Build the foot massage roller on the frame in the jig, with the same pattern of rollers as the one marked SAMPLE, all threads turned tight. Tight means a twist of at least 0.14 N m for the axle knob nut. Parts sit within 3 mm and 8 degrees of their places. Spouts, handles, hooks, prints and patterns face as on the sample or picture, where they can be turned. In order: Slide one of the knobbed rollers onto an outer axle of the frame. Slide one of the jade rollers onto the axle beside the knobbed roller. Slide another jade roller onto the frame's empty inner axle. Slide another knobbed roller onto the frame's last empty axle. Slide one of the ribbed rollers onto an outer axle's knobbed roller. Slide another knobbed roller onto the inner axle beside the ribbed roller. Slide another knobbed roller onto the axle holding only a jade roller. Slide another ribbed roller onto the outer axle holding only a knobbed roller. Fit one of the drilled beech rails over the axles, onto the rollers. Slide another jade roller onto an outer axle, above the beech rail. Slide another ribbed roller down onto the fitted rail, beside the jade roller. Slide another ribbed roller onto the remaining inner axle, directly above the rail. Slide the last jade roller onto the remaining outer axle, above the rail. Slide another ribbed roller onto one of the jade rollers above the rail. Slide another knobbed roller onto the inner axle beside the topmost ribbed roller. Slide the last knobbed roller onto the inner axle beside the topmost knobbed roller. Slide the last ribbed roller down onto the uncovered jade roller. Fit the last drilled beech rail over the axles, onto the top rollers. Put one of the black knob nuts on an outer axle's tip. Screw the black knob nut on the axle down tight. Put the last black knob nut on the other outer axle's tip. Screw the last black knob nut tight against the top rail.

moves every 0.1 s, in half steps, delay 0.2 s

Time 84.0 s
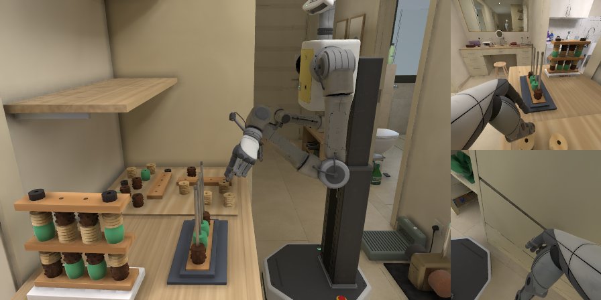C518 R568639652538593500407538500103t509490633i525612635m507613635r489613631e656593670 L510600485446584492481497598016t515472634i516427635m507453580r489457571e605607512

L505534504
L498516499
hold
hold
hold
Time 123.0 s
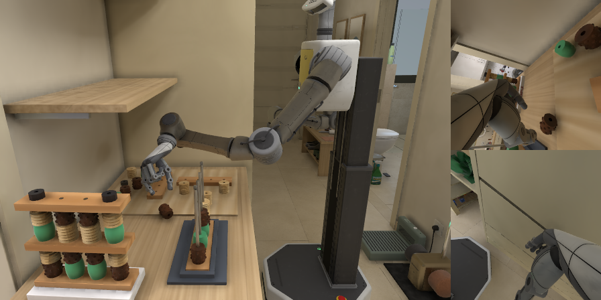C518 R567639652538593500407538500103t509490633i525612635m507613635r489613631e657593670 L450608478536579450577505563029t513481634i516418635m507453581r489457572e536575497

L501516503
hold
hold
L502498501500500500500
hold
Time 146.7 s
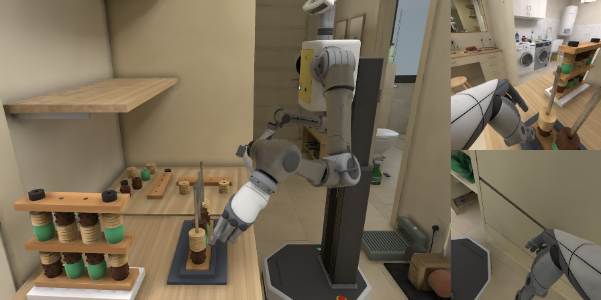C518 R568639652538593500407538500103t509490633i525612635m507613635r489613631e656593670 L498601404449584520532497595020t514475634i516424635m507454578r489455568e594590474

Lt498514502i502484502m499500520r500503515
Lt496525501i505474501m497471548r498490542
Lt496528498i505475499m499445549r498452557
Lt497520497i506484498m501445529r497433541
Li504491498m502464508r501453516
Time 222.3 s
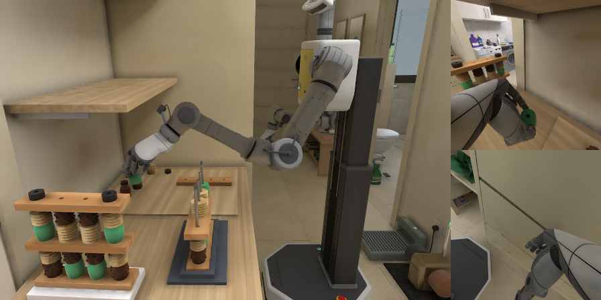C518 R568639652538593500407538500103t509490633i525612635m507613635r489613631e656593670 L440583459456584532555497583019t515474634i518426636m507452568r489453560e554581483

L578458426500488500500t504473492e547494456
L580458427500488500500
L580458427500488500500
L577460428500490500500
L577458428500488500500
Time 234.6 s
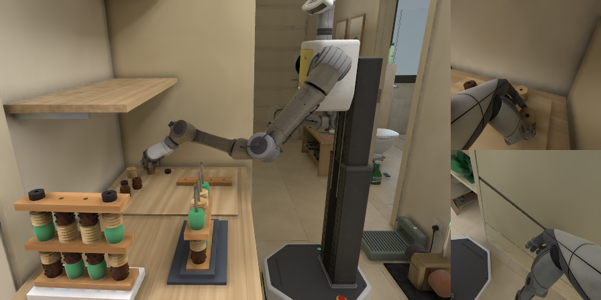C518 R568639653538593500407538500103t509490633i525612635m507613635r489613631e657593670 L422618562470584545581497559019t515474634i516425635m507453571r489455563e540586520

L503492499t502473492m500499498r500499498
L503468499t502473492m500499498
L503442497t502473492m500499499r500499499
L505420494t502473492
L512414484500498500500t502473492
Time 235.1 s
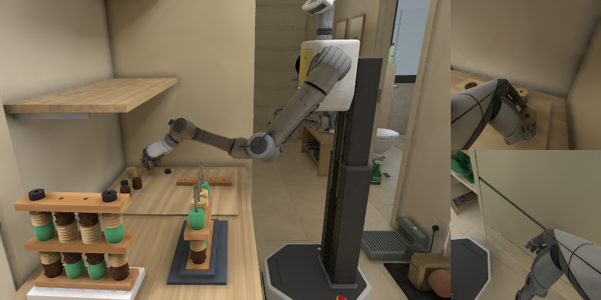C518 R568639653538593500407538500103t509490633i525612635m507613635r489613631e657593670 L423613562470584545581497559019t515474634i516425635m507452568r489454560e539586519

L526424463500492500500t502473492e499494469
L539442445500488500500t502473492
L548460430500486500500t502473492
L552470425501486498500t502473492
L553474423501486498500t502473492
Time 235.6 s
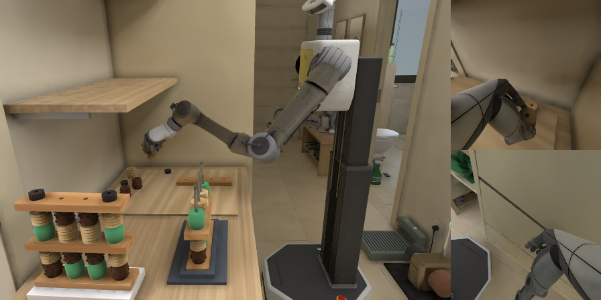C518 R568639653538593500407538500103t509490633i525612635m507613635r489613631e657593670 L429596552466584543576497565019t515474634i516425635m507452568r489454560e542586512

L552474425498486499500t502473492
L552476425498486499500t502473492e535508457
L552476425500486500500t502473492e535506457
L553474423500486500500t502473492e534506460
L553474423501484498500t502473492e534508465
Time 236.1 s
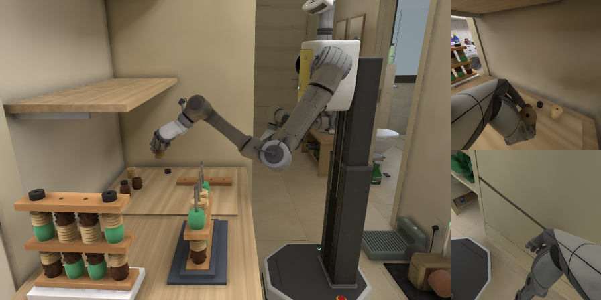C518 R568639653538593500407538500103t509490633i525612635m507613635r489613631e656593670 L442589532461584539567497574019t515474634i516425635m507452568r489454560e551589501

L553474423499484497500t502473492e532504464
L552476425498484499500t502473492e534502465
L551476427498486499500t502473492e534502465
L552474425500486500500t502473492e534502465
L552474425500486500500t502473492e533500467
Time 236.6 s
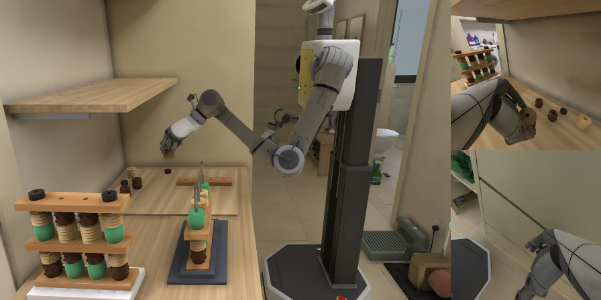C518 R568639652538593500407538500103t509490633i525612635m507613635r489613631e656593670 L455583513456584533557497582019t515474634i516425635m507452568r489454560e560591492

L552474425501484498500t502473492e533498467
L552474425498484499500t502473492
L552474425498484499500t502473492
L551476427498486499500t502473492
L550474429500486500500t502473491
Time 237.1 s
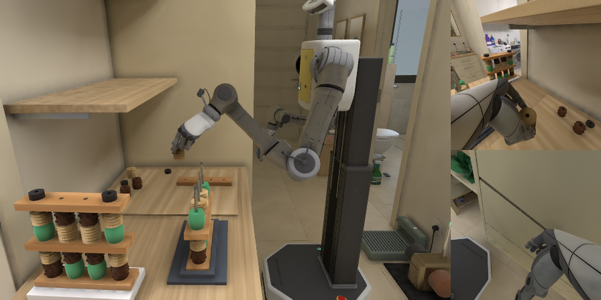C518 R568639652538593500407538500103t509490633i525612635m507613635r489613631e656593670 L468577493452584527545497589019t515474634i516425635m507452568r489454560e569590484

L553472428500484500500t502473491e532490469
L553472428500484500500t502473492e531488466
L551472427498486499500t501473492
L551474427498486499500t501473492
L551472427500484500500t501473492
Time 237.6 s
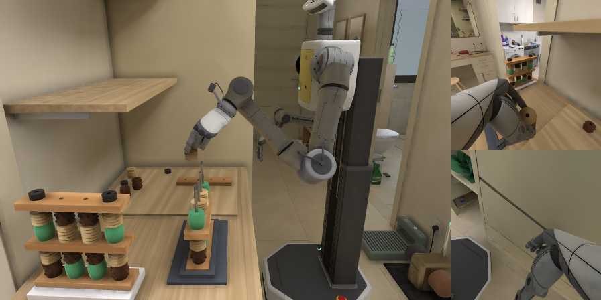C518 R568639652538593500407538500103t509490633i525612635m507613635r489613631e656593670 L480570473449584521534497594019t515473634i516424635m507452568r489454560e578588476

L550474429500484500500t501473492
L550472429500484500500t501473492
L549474432498486499500t501473492e529484471
L542478442498488499500t501473492e525484474
L533484458498490499500t501473492
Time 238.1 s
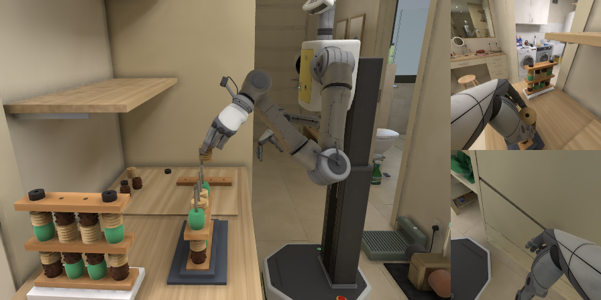C518 R568639652538593500407538500103t509490633i525612635m507613635r489613631e656593670 L493564454447583514521497598019t515473634i516424635m507452568r489454560e585586470

L518490480t501473492
Lt501473492
Lt501473492
Lt501473492
Lt501473492
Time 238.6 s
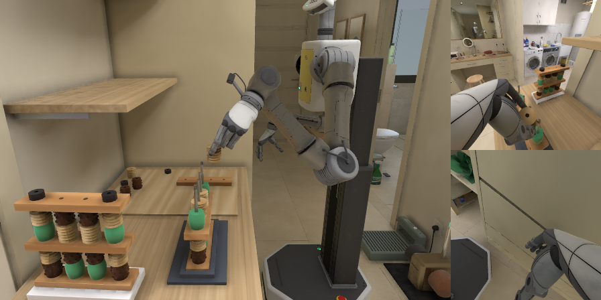C518 R568639652538593500407538500103t509490633i525612635m507613635r489613631e656593670 L497562448447584512517497599019t515473634i516424635m507452568r489454560e588584468

Lt501473492
Lt501473492
Lt501473492
Lt501473492
Lt501473492
L503496503t501473492
L504496506t501473492
Lt501473492
Lt501473492
Lt501473492
Lt501473492
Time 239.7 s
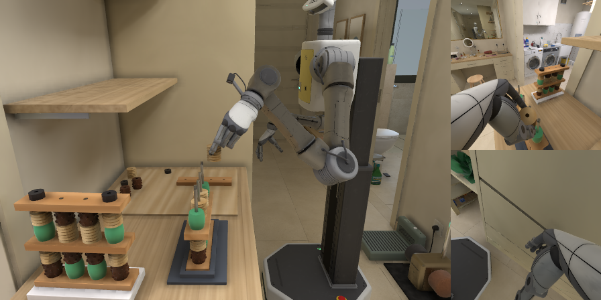C518 R568639652538593500407538500103t509490633i525612635m507613635r489613631e656593670 L497562449447584511517497599019t515473634i516424635m507452568r489454560e588585468

L492496503t501473492
L475496502t501473492
L463498503t500473492
L461498504t500473492
L472496503500500500500t500473492
L488496503t500473492
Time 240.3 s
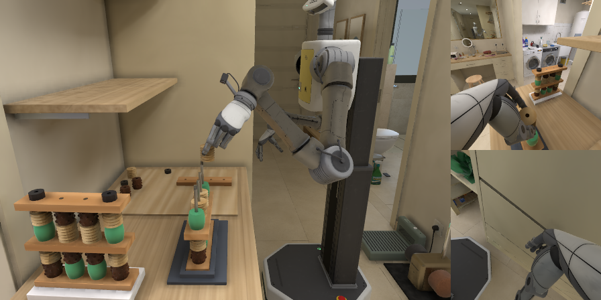C518 R567639652538593500407538500103t509490633i525612635m507613635r489613631e656593670 L490562449447584512517497599019t515474634i516425635m507452568r489454560e582583468

Lt500473492
Lt500473492
Lt500473492
L502500501t500473492
L502504501t500473492
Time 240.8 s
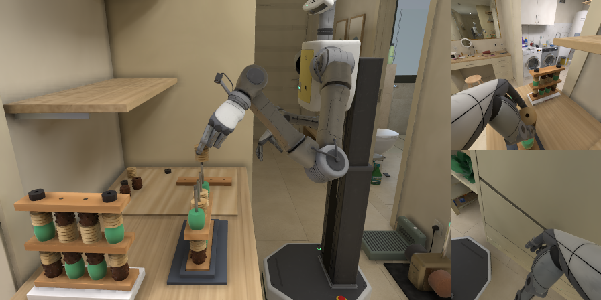C518 R568639652538593500407538500103t509490633i525612635m507613635r489613631e656593670 L488562449447584512517497598019t515474634i516425635m507452568r489454560e581583468

L502508501t500473492
L504510502t500473492
L504508502t500473492
Lt500473492
Lt500473492
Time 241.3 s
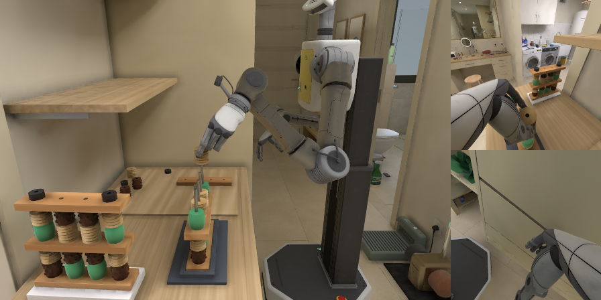C518 R568639652538593500407538500103t509490633i525612635m507613635r489613631e656593670 L488564449447584512517497598019t515474634i516425635m507452568r489454560e582584469

Lt500473492
Lt500473492
L503508503t500473492
L503532503t500473492e523512508
L501552503t500473492e533520515
L502556501t500473492e534522518
L504550502t500473492e527520517
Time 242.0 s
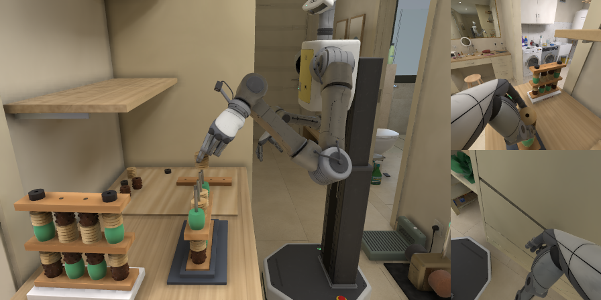C518 R568639652538593500407538500103t509490633i525612635m507613635r489613631e656593670 L488571449447584512517497598019t515474634i516425635m507452568r489454560e586586470

L504538502t500473492e522514515
L503526503t500473492
Lt500473492
Lt500473492
Lt500473492
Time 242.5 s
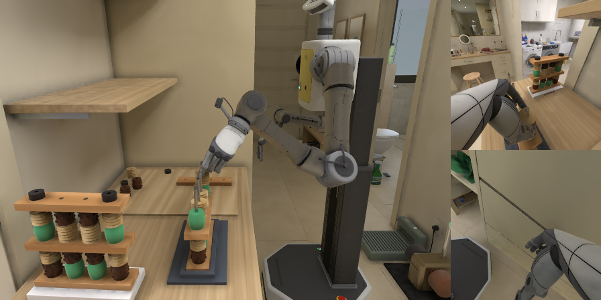C518 R568639652538593500407538500103t509490633i525612635m507613635r489613631e656593670 L488580449447584512517497598019t515474634i516425635m507452568r489454560e591590474

Lt500473492
Lt500473492
Lt500477493i504522493
L504498502t499490498i501510498
Lt500501500i499500500
Li499500500
L504496502i500499500
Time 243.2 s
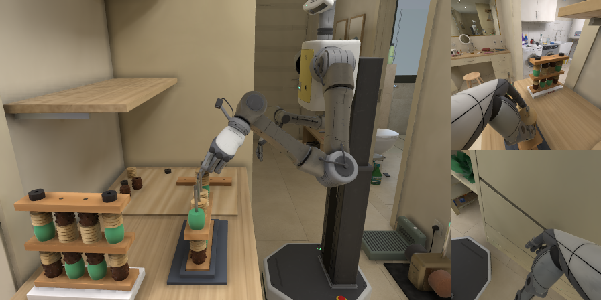C518 R568639652538593500407538500103t509490633i525612635m507613635r489613631e656593670 L488580449447584512517497598021t514475634i516423636m507452568r489454560e591590474

Lt500501500
hold
L505498503i500499500
L525494498t500501500i500498500
L548490496
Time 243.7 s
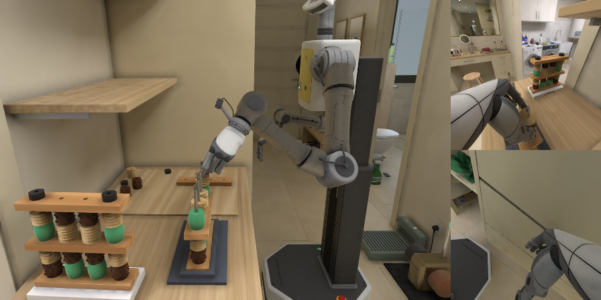C518 R568639652538593500407538500103t509490633i525612635m507613635r489613631e656593670 L489580449447584512517497598023t514476634i516422636m507452568r489454560e591590474

L554486522t500502500m500500501r500501501
L541488559t500501500i500501500m500501506r500502505e520514514
L511494591500502500500m500502508r500501506e491516524
L484500607m500501508r500501506e465518532
L458506606501504498500t500499500m500500506r500501506e444516536
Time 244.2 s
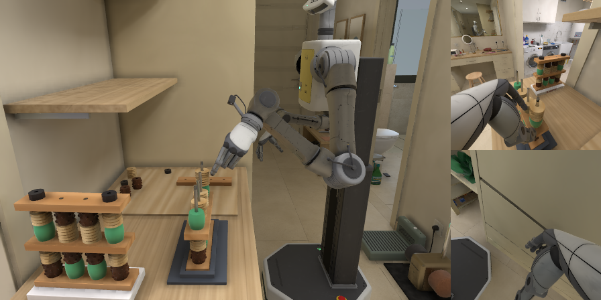C518 R568639652538593500407538500103t509490633i525612635m507613635r489613631e656593670 L498578458447584512517497598024t514478634i516421636m507453573r489455565e597592476

L441514599m500500502e433516540
L429522586m500499502e431512541
L422526579502502501500r500500501e432508542
L417526570502504501500e436502539
L415528564e436500539
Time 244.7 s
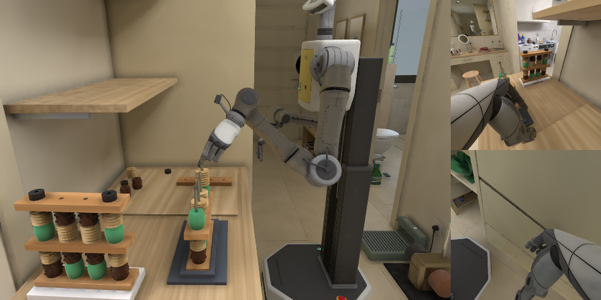C518 R567639652538593500407538500103t509490633i525612635m507613635r489613631e656593670 L482583481447584513519497598023t514477634i516421636m507453579r489456571e581596486

L413528564e437498541
L413530564499502502500e439496542
L413530564e439492542
L414530562501502503500
L414528562502504501500
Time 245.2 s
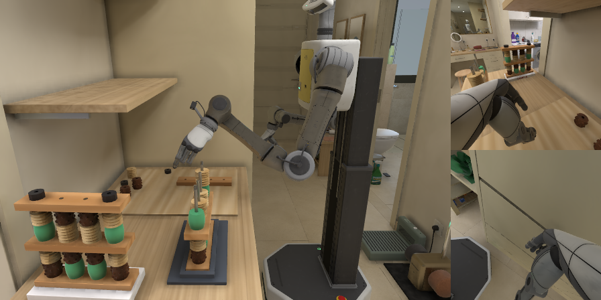C518 R568639652538593500407538500103t509490633i525612635m507613635r489613631e656593670 L460591498448584513521497598024t514477634i516421636m507453580r489456571e564594497

L414528562
L413530564e437478546
L413530564501502503500e438474544
L415532560e442472546
L421536556e444470549
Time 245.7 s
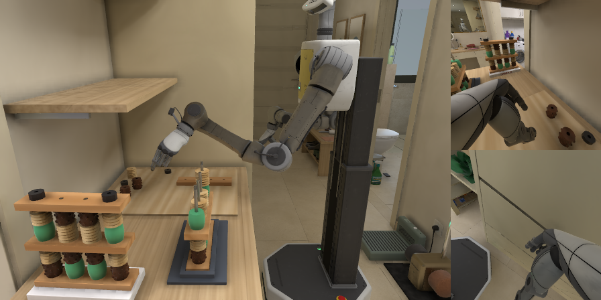C518 R568639652538593500407538500103t509490633i525612635m507613635r489613631e656593670 L437599514448584515523497597024t514477634i516421636m507453580r489456571e548590509

L442540539500502500500
L466540522
L486528507
hold
hold
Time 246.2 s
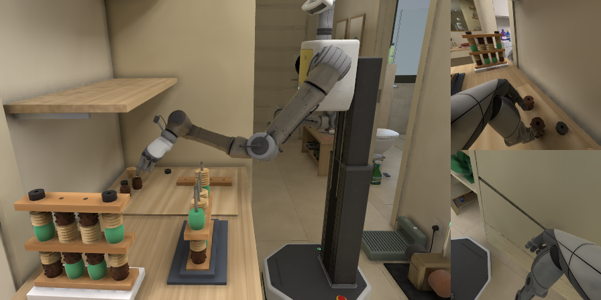C518 R567639653538593500407538500103t509490633i525612635m507613635r489613631e657593670 L423609523448584515524497597024t514477634i516421636m507453580r489456571e539585517

hold
hold
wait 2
L502498496
hold
hold
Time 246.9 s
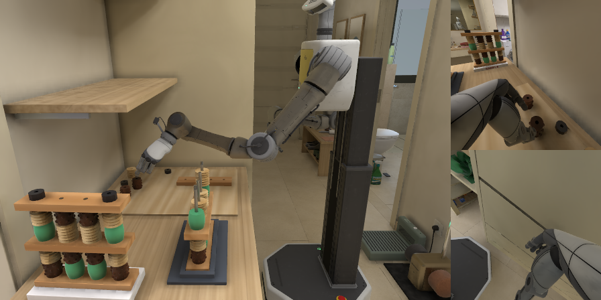C518 R568639653538593500407538500103t509490633i525612635m507613635r489613631e657593670 L423609523448584516524497597024t514477634i516421636m507453580r489456571e539585517

hold
L495512502t500502500i501498500
L488524503t499504500i500497500
L482532505
L480530506
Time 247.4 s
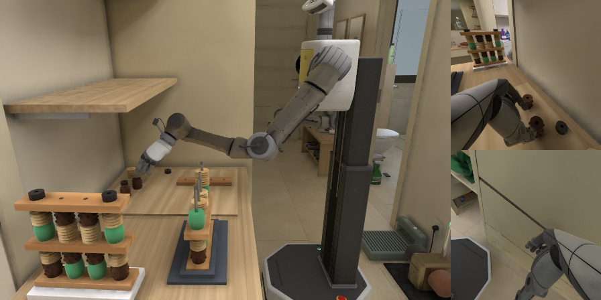C518 R568639653538593500407538500103t509490633i525612635m507613635r489613631e657593670 L422611523448584516524497597026t514479634i516419636m507453580r489456571e538584518

L482528505
L488522503
L495512502
hold
hold
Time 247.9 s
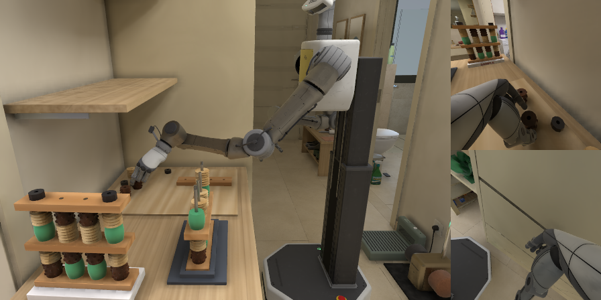C518 R568639653538593500407538500103t509490633i525612635m507613635r489613631e657593670 L417618524448584516524497597029t513481634i516418636m507453580r489456571e536583521

L503498499
Lt500497500i500503500
Lt501493500i500507500
Lt501491500i500509500
Lt502490500i501510500
Lt500497499i501505499
Lt501487497i502515496m500500498r500500498
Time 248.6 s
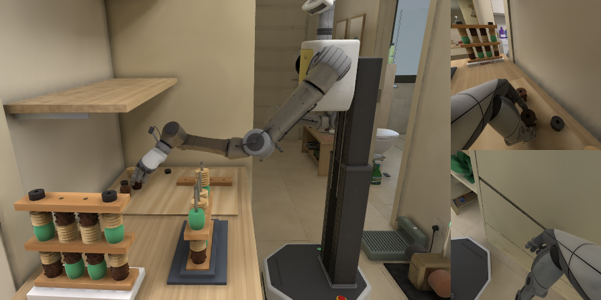C518 R568639653538593500407538500103t509490633i525612635m507613635r489613631e657593670 L417618524448584516524497597020t514475635i516424636m507453580r489456571e536583521

Lt502478493i503523492m500500496r500500497
Lt502474492i503525492r500500497
Lt503473492i504526492m500500497r500500497
Lt502473492m500500497r500500497
Lt503473492i504526491m500500497r500500497
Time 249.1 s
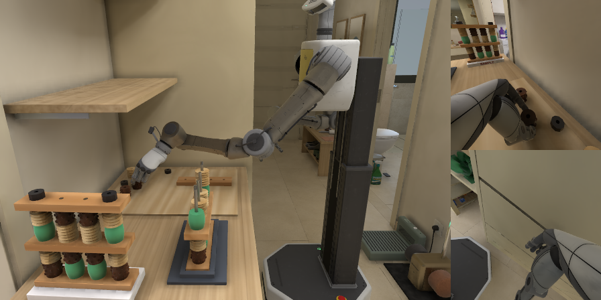C518 R568639653538593500407538500103t509490633i525612635m507613635r489613631e657593670 L417618524448584516524497597018t515474634i516427635m507452576r489456568e536583521

Lt503473492m500500497r500499497
Lt503473492m500500497r500499497
Lt503473492m500500497r500499497
Lt503473492m500500497
L502494501t503473492m500499497r500499498
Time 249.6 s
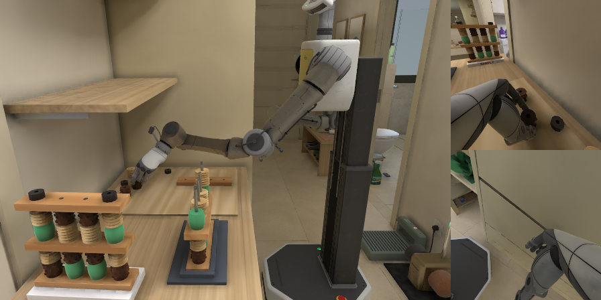C518 R568639653538593500407538500103t509490633i525612635m507613635r489613631e657593670 L417618524448584516524497597018t515474634i517427636m507452571r489455563e536583521

L502472501t503473492
L503446499t503473492r500499499
L507420490t503473492e491490481
L515408481t503473492e493490472
L532420455t503473492e509500460
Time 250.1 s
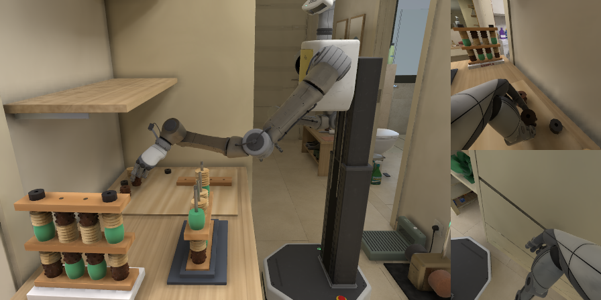C518 R568639653538593500407538500103t509490633i525612635m507613635r489613631e657593670 L418611524448584516524497597019t515474634i517427636m507451568r489454560e535582520

L549438432500498500500t503473492e525510450
L559458415t503473492e538518441
L562466409500498500500t503473492e544518439
L562470408500498500500t503473492e545514439
L564470408t503473492e545510439
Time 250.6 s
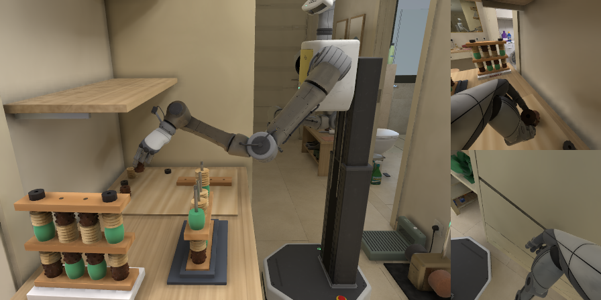C518 R568639652538593500407538500103t509490633i525612635m507613635r489613631e657593670 L428595509448584515523497597019t515474634i517427636m507451568r489454560e542584506

L563470410500498500500t503473492e545508441
L563472410t503473492e544506443
L563470410500498500500t503473492e546502444
L562470412498498499500t503473492e545498446
L564468413498496499500t503473492e545496446
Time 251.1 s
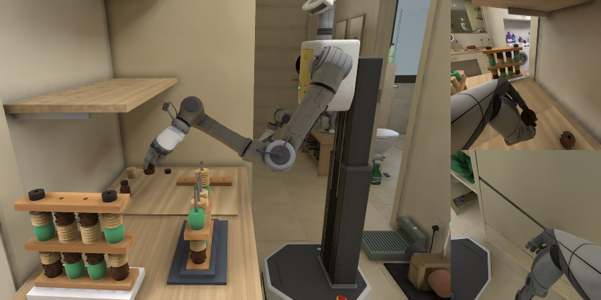C518 R568639652538593500407538500103t509490633i525612635m507613635r489613631e656593670 L443588486447584515522496598019t515474634i517427636m507451568r489454560e554587491

L565466416t503473492e546494448
L568462419500498500500t503473492e548492449
L571458423500498500500t503473492e549490452
L575456429t503473492e548490454
L575452433500498500500t503473492e546488457
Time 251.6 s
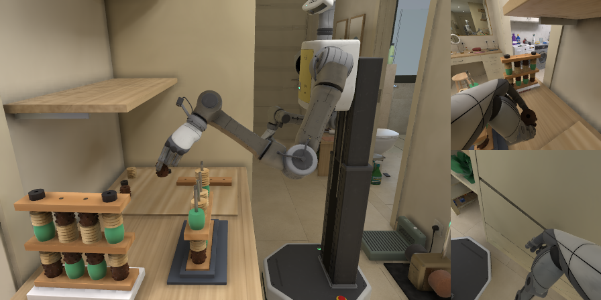C518 R568639652538593500407538500103t509490633i525612635m507613635r489613631e656593670 L460579463447584513520497598019t515474634i517427636m507451568r489454560e567585478

L577450434t503473492e545486459
L578450437498498499500t503473492e544482461
L577452438t503473492e545482464
L571456440500498500500t503473492e542482466
L552478449t504473492e535488476
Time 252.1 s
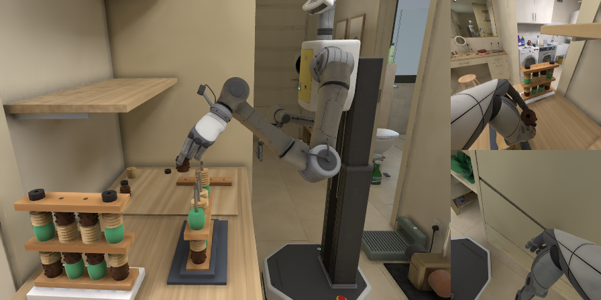C518 R568639652538593500407538500103t509490633i525612635m507613635r489613631e656593670 L481566444447584512518497598019t515474634i517427636m507451568r489454560e580582468

L529500461501498498500t504473492
L510508478t504473492
Lt504473492
Lt504473492
L503496503
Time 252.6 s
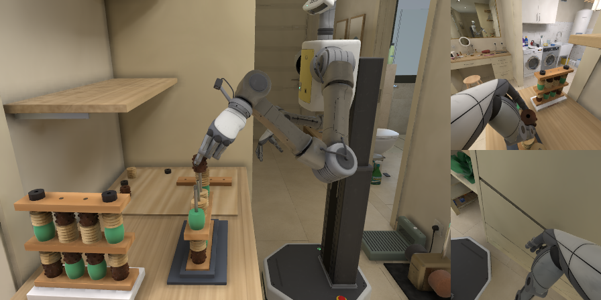C518 R568639652538593500407538500103t509490633i525612635m507613635r489613631e656593670 L488565435447584513517496598019t515474634i517427636m507451568r489454560e585581464

hold
hold
hold
hold
hold
L503496503
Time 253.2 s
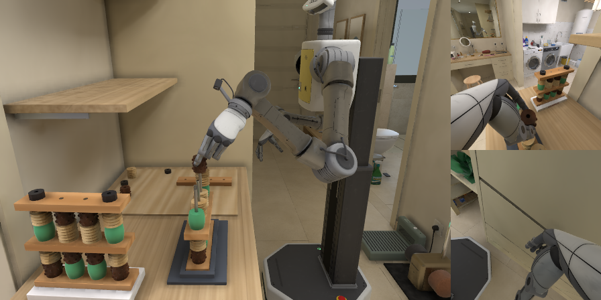C518 R568639652538593500407538500103t509490633i525612635m507613635r489613631e656593670 L488565435447584512517496598019t515474634i517427636m507451568r489454560e585581464

L504496506
hold
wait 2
L502500501
L502504501
L502508501
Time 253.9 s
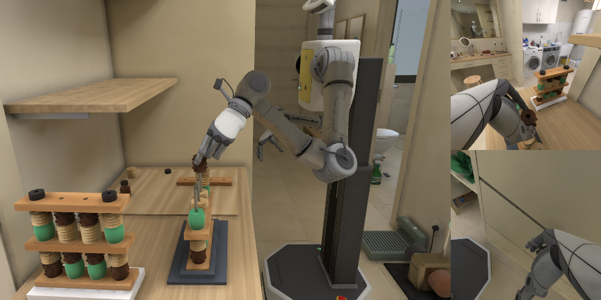C518 R568639652538593500407538500103t509490633i525612635m507613635r489613631e656593670 L488565435447584512517496598019t515474634i517427636m507451568r489454560e585581464

L503508503
L503508503
hold
hold
hold
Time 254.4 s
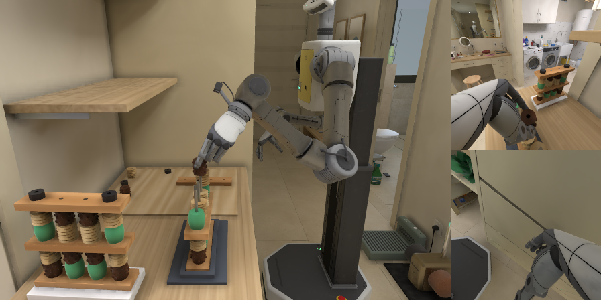C518 R568639652538593500407538500103t509490633i525612635m507613635r489613631e656593670 L488567435447584512517497598019t515474634i517427636m507451568r489454560e586582465

L501518503
L501538503
L503546503
L504538502
L503532503
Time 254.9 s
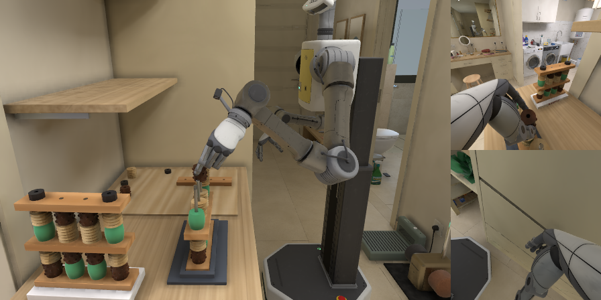C518 R568639652538593500407538500103t509490633i525612635m507613635r489613631e656593670 L488574435447584512517496598019t515474634i517427636m507451568r489454560e589585468

L501522503
L501512503
hold
hold
hold
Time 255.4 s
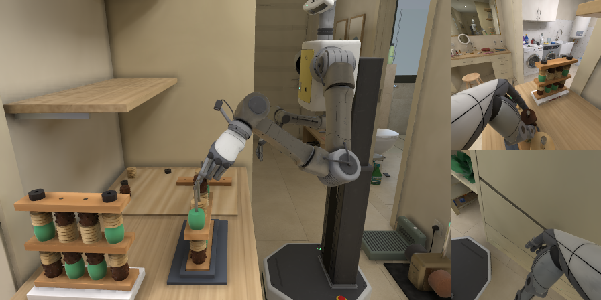C518 R568639652538593500407538500103t509490633i525612635m507613635r489613631e656593670 L488579435447584512517496598018t515473634i517426636m507451568r489454560e591587470

hold
L504498502t503483496i502518495
L504498500t500496499i500504499
Lt500501500i500499500
L504496502
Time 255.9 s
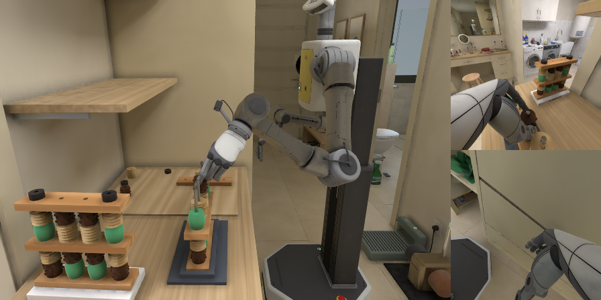C518 R568639652538593500407538500103t509490633i525612635m507613635r489613631e656593670 L488579435447584512517496598019t515474634i516425636m507451568r489454560e591587470

Lt500501500i501500500
Lt500501500i500499500
Lt500502500
hold
hold
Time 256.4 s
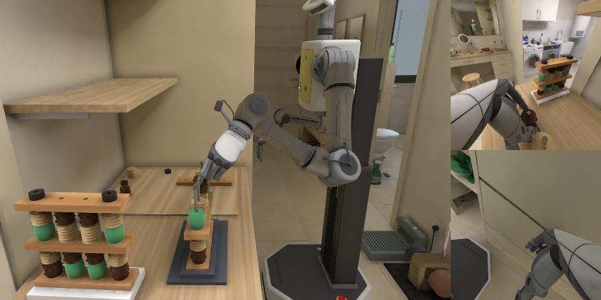C518 R568639652538593500407538500103t509490633i525612635m507613635r489613631e656593670 L488579435447584512517496598021t514475634i517423636m507451568r489454560e591587470

L528492497t499503500i500499500e525498494
L548484496t499504500i500498500e542496491
L542462513499502502500m500500501r500500501e525494489
L516440538500504500500t500499500m500501506r500502505e488488488
L481430560500506500500m500502508r500501506e449482486
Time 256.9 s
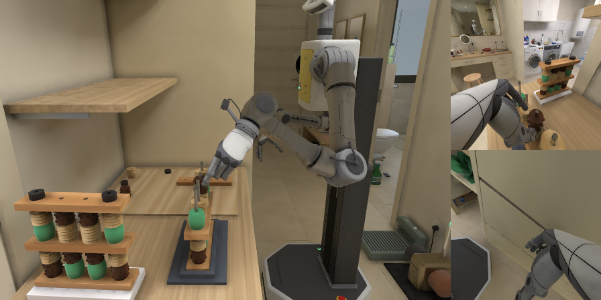C518 R568639652538593500407538500103t509490633i525612635m507613635r489613631e656593670 L495576435447584512518497598026t514479634i517421636m507451568r489454560e596586469

L455432569500506500500m500502508r500501506e426476488
L439446575501508498500m499500506r500501506
L432458576500508500500
L426484574500508500500i500501499m500499502r500501503
L424508570500508500500
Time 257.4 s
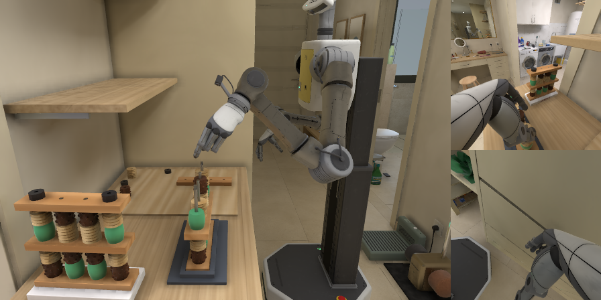C518 R567639652538593500407538500103t509490633i525612635m507613635r489613631e656593670 L484562452448584515523497597024t514477634i517421636m506453579r489456570e579581467

L423530566500506500500m500500501
L425544562500506500500e461510533
L425552558499506502500e465510532
L426554556501508503500e466512535
L425556558501508503500e464512541
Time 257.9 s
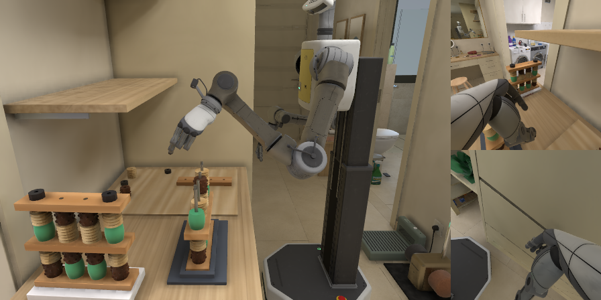C518 R567639652538593500407538500103t509490633i525612635m507613635r489613631e656593670 L464570468449584518528497596023t514477634i517422635m507453580r489457571e565582475

L427554559e463508542
L428556557499506502500
L425554558500506500500
L426554556502506501500
L426554556501506503500
